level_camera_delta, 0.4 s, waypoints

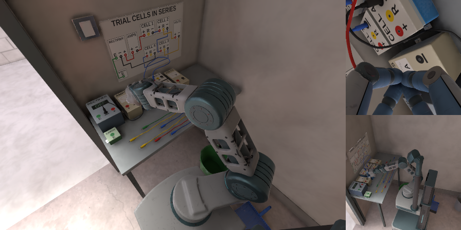R -199 542 589, -33 69 64, -72 25 -64, 3, tips 0 -13 157, 8 0 157, 0 8 157, -13 0 157. Base. Head -34 50. Camera 696, 0 77 64, 100 0 0

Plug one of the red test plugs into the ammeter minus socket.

R478523511532490484497t500531477i456500458m500457459r545500459 B500500500
